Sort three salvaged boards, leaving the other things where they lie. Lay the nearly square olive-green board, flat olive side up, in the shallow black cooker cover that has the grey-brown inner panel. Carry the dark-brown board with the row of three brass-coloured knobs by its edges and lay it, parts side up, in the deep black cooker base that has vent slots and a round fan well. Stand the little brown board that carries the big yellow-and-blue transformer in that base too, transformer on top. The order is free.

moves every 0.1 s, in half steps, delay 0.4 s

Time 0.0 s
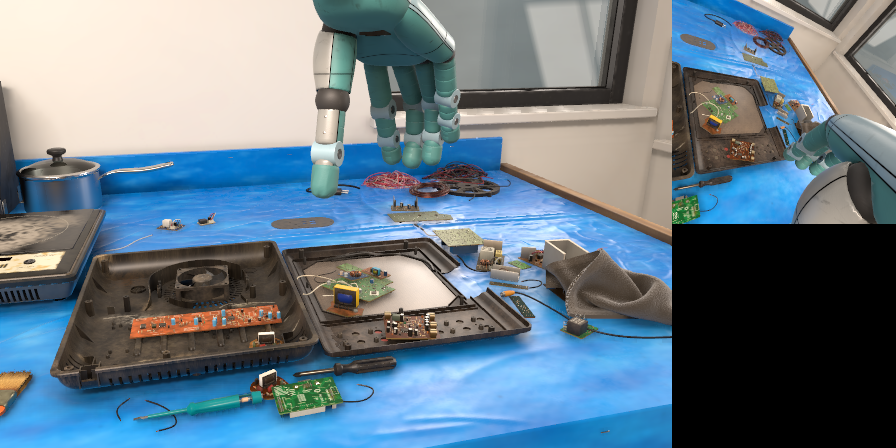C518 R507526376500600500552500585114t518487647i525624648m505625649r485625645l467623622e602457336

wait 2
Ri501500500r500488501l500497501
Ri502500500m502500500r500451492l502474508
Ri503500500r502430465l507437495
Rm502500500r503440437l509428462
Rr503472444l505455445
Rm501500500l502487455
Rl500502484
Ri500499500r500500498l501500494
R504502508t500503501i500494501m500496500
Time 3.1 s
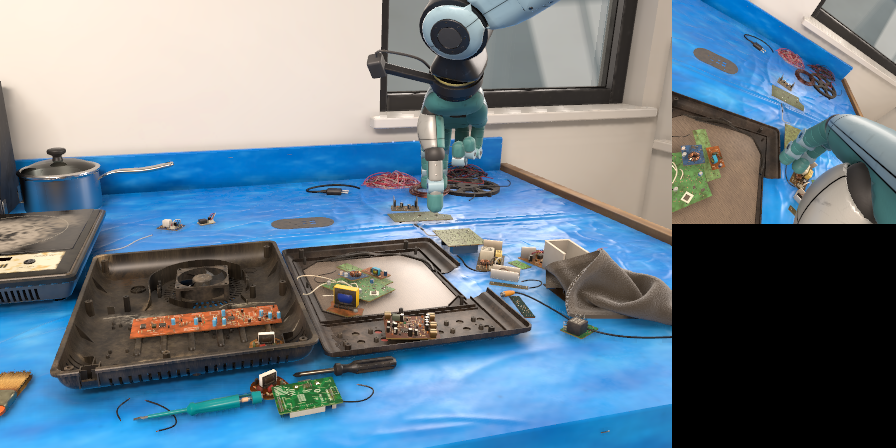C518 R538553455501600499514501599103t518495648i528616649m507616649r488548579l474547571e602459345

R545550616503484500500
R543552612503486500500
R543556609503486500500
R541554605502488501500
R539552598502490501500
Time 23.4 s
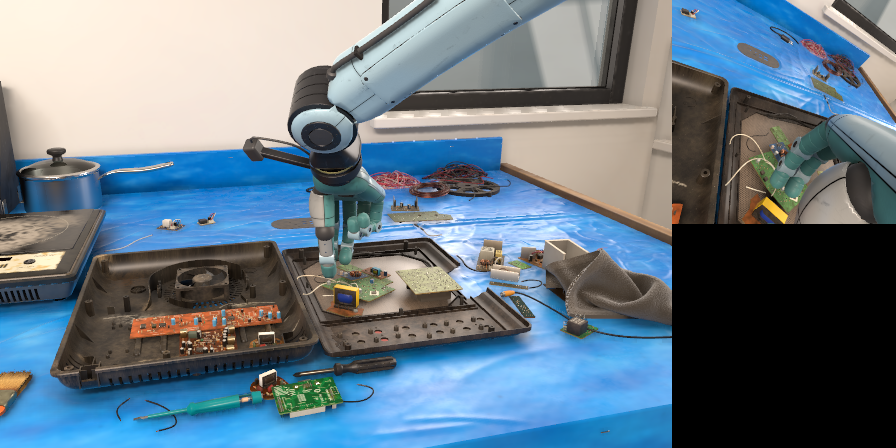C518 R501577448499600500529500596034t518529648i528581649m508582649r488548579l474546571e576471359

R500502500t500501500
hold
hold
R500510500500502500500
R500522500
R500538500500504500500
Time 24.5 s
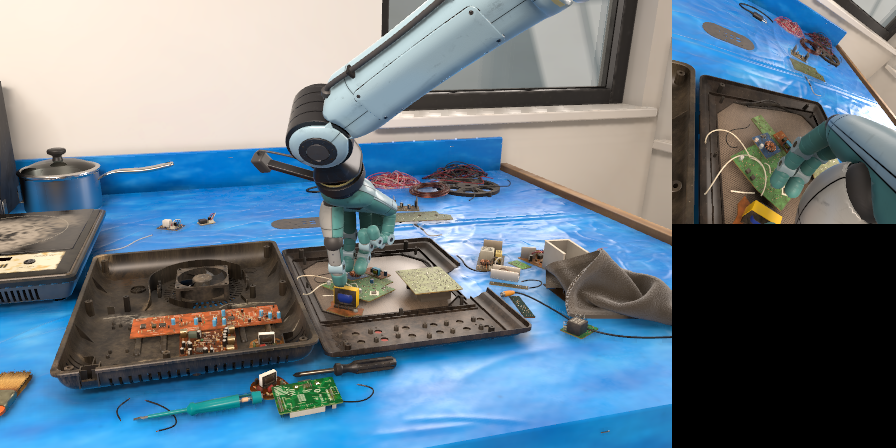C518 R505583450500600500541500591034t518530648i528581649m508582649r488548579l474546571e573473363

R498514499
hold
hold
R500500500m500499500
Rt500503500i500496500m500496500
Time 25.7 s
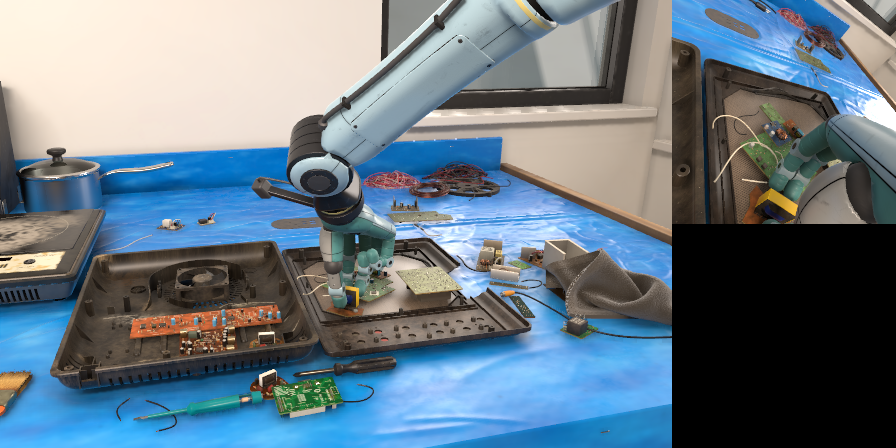C518 R505591450500600500542500591027t518533647i528577649m507578649r488548579l474546571e570476365

Rt499503500i500498500m500495500
Rt500502500m500499500
Rt500508498i499496499m500497498r500500497l501501498
Rt501514496i499493498m499494497r500500496l501501497
Rt501515495i499493497m499493496
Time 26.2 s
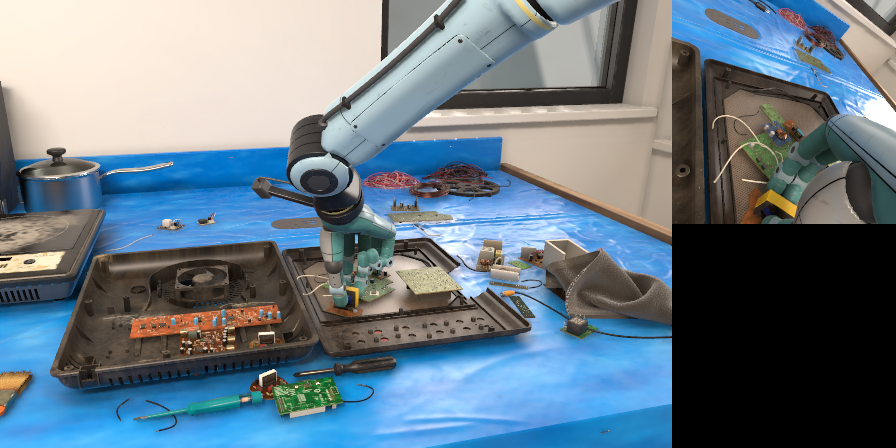C518 R505591450500600500542500591018t518536648i528572649m508572650r488548579l474546571e570476365

R500498500t501515495i499491497m499492496r500500496l501500497
R500490500t501515496m500492497l501501497
R500478500r500500497
R500462500r500500497l500500497
R500452500
R500452500r500501497l500500497
R500462500r500501497l500501497
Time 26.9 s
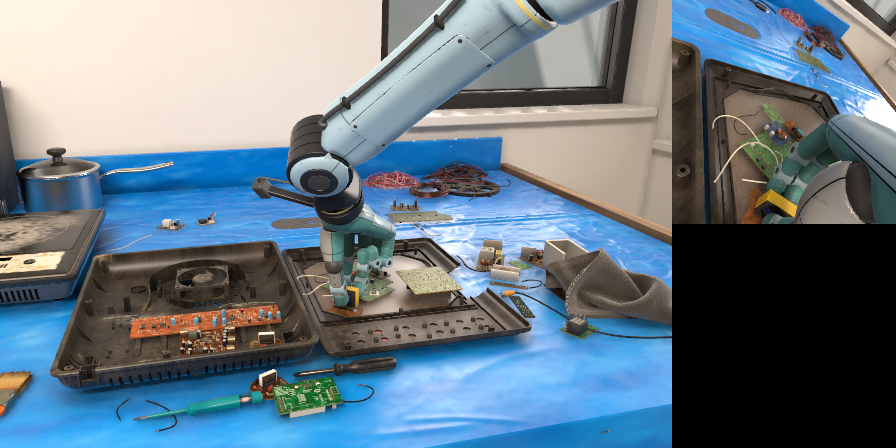C518 R505591450500600500542500591015t518538647i529571649m507571649r488548574l475547567e570476365

R500476500
Rr499501498
Rl500501499
hold
Rr500502499l500501499
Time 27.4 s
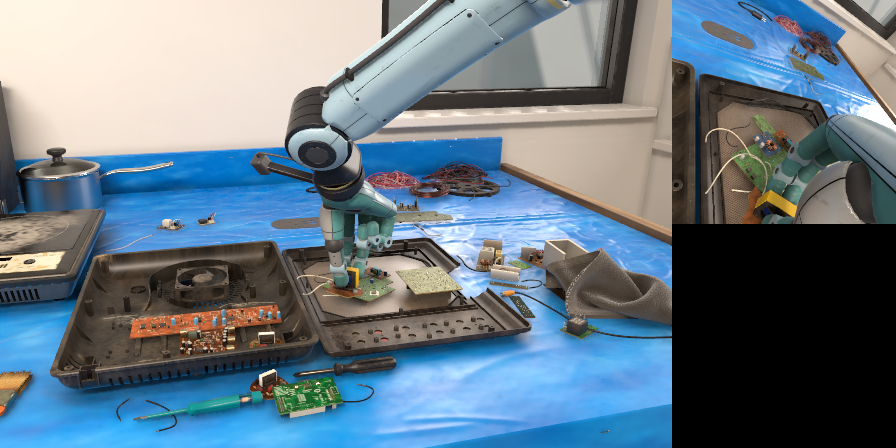C518 R505582450500600500542500591015t518538648i529571649m508571649r489549569l475548562e573473363

hold
R495496496
R484488492500498500500
R463476483500494500500
R440464472500486500500
R415462462500480500500
R394470453500472500500
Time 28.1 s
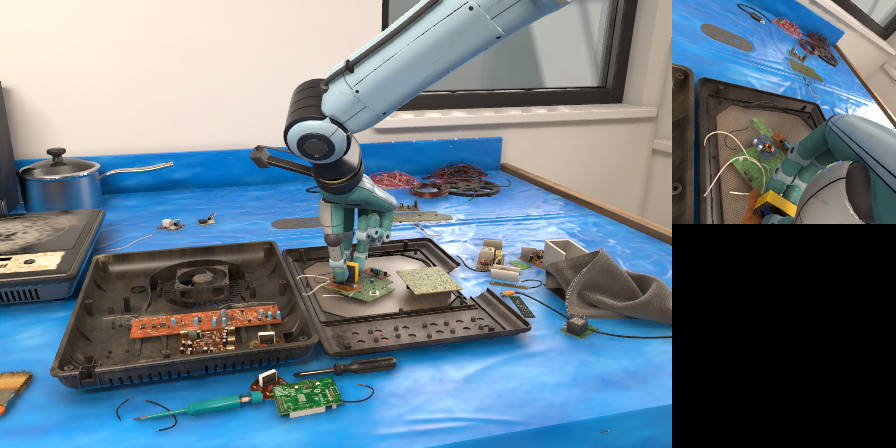C518 R505580450500600500542500591015t518538648i529571649m508571649r488551567l474550560e573473363

R376484443500464500500
R364498436500458500500
R352506432500452500500
R348510431499450502500
R346510429499450502500t502516496
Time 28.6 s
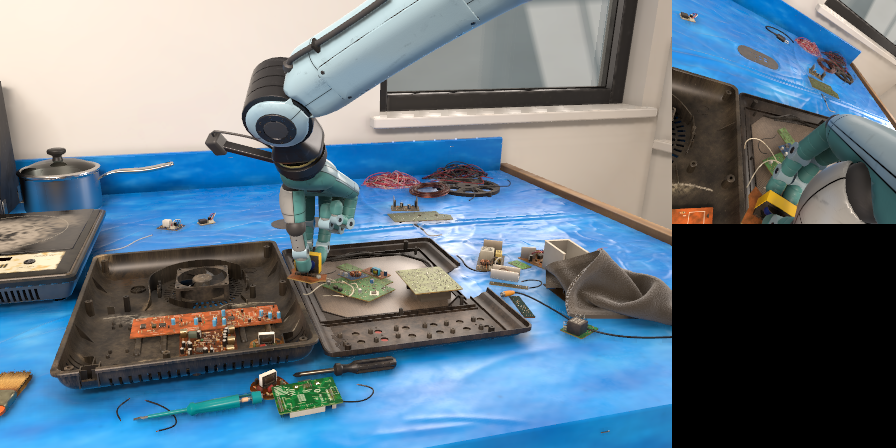C518 R489574443500600500530500596015t518538648i529571649m508571649r488551567l474550560e570473361

R346510429499454502500
R354510433499460502500
R369510440500468503500
R394518453500478503500
R427540466
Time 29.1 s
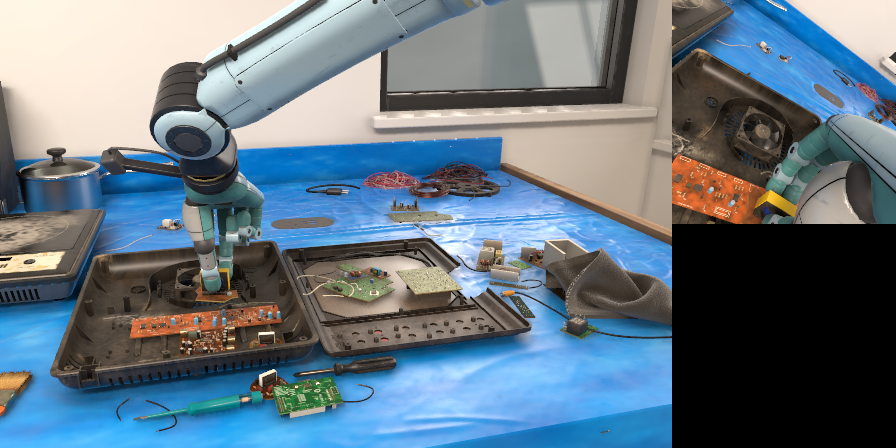C518 R457575429501600500495500600015t518538648i529571649m508571649r488551567l474550560e557477359

R458552482
R484552492
R494540498
R500532500
R500522500t501509498i499496499m500496499
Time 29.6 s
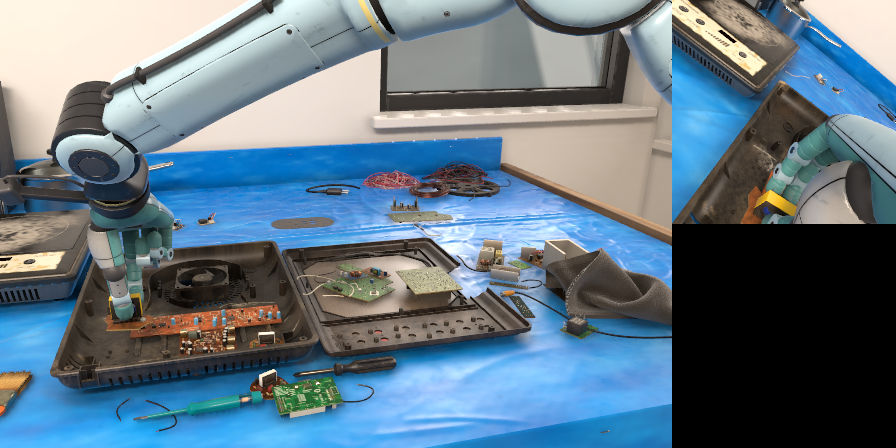C518 R434580418501600501477500597015t518538648i529571649m508571649r488551567l474550560e542485357

Rt500501500i500499500m500499500
R500504500t500499500i500501500m500501500
hold
Rt500499500i500501500m500501500
Ri500501500m500501500
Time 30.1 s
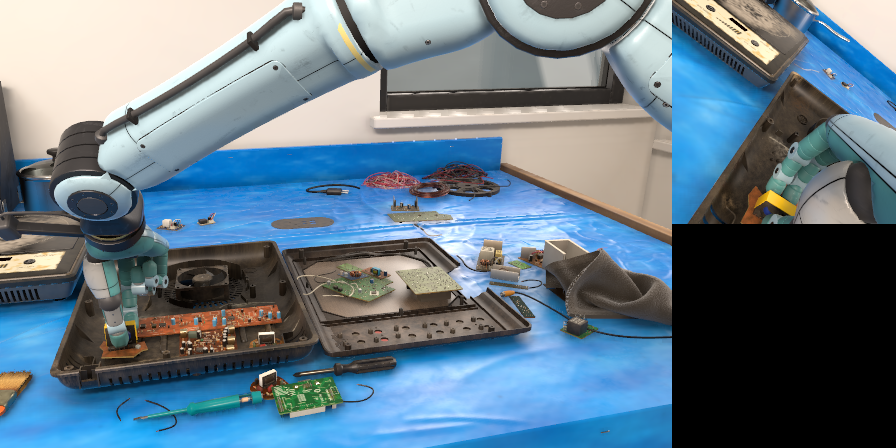C518 R432588417501600500477500597016t518538648i529571649m508572649r488551567l474550560e539489358

Rt500496500i500505500m500505500
Rt500493500i500508500m500508500r500497503l501498504
Rt500495500r500496505l500498503
Ri499504500r500498507l501498507
Rl500499504
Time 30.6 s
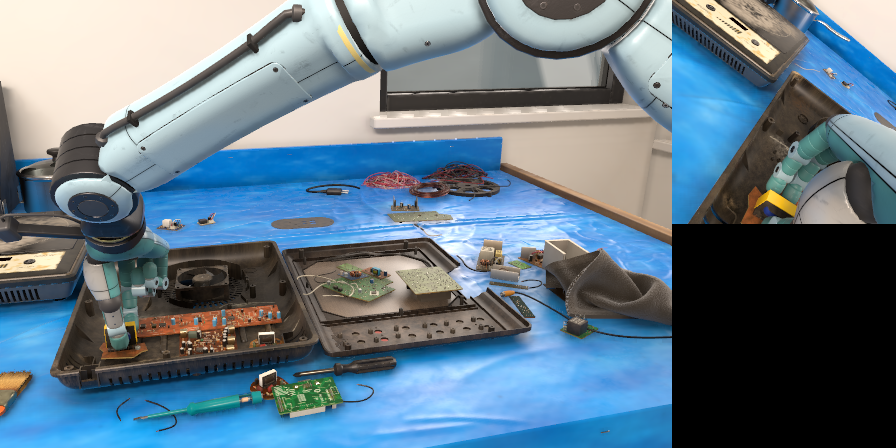C518 R432588417500600500477500597020t518536648i529573649m508573650r488551567l474550560e539489358

Rr500500503
Rr500500502l500500502
Rr500500502
Rr500500503l501500502
Rl501500502
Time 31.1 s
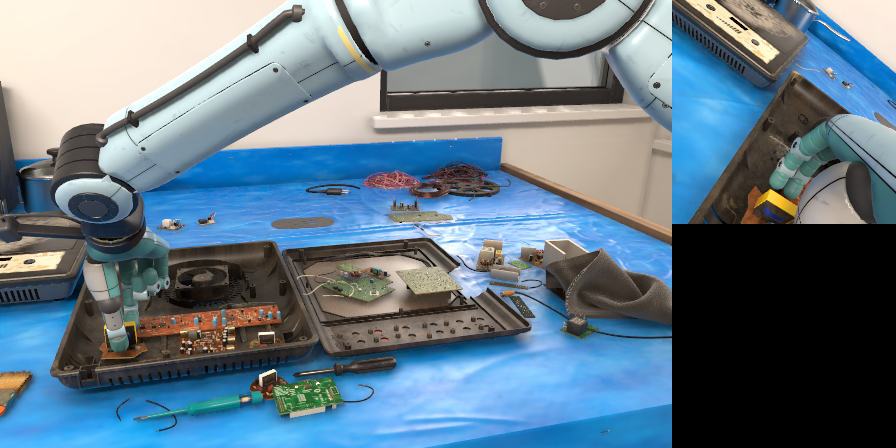C518 R432588417500600500477500597033t518530648i528581649m508581650r488548574l474547567e539489358

Rt500501500r500500502
Rl500500502
R501498498r500500501
R501486498
R501470498
R501442498t500496500i500504500m500503500
R504418498t500492500i500507500m500507500
R519398492500498500500t500490500i500510500m500510500
R535390485t500489500i500511500m500511500
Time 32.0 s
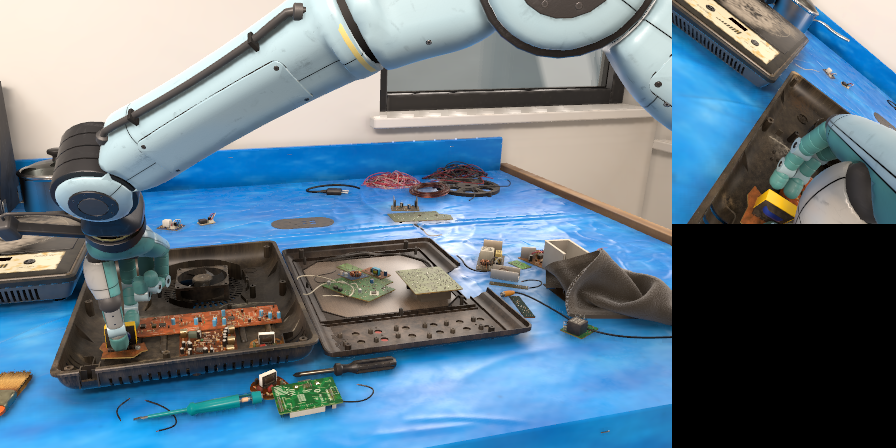C518 R432587417500600500477500597032t518531648i528581649m508581650r488548579l474547571e539489358

R549394478t500492500i500508500m500508500
R550406476
R543432478
R533450485
R519472492
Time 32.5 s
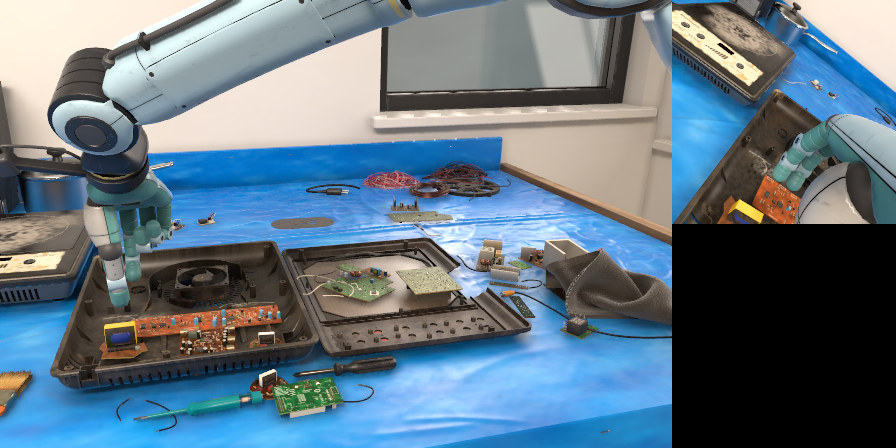C518 R436569416500600500476500597055t518519649i528593649m508593650r488548579l474547571e546482356

R508486496
hold
hold
hold
hold
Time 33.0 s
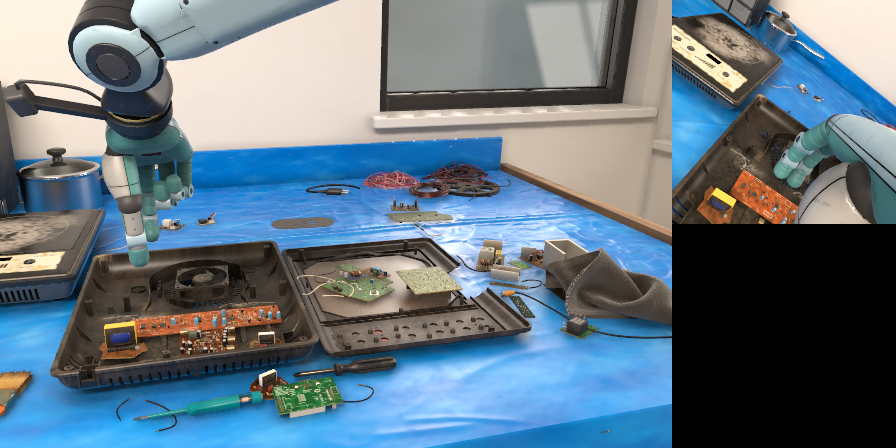C518 R444556412500600500476500597061t518516649i528595649m508595650r488548579l474547571e556475352

hold
hold
hold
hold
hold
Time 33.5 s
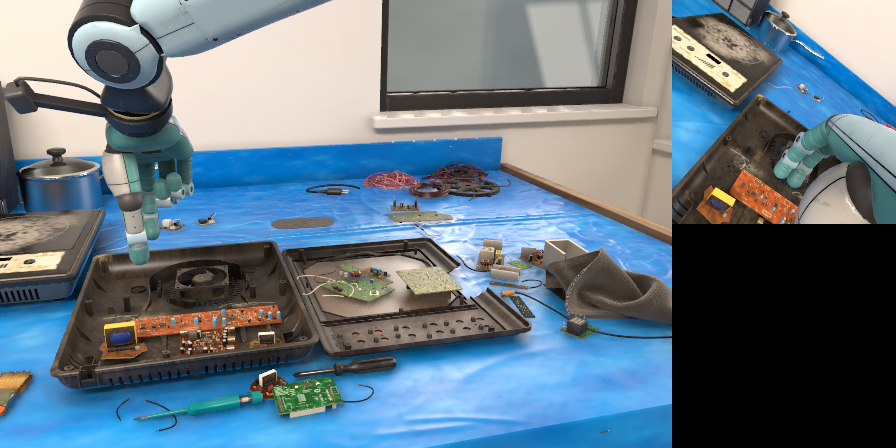C518 R444556412500600500476500597061t518516649i528595649m508595650r488548579l474547571e556475352

hold
hold
hold
hold
hold
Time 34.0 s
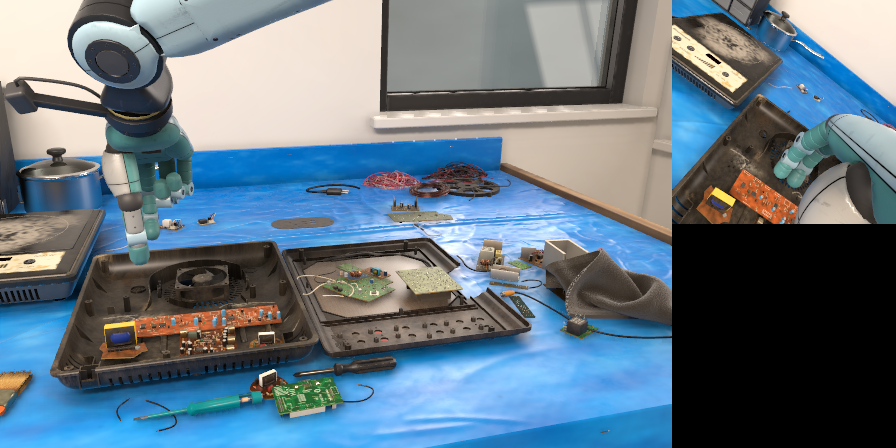C518 R444556412500600500476500597061t518516649i528595649m508595650r488548579l474547571e556475352

done
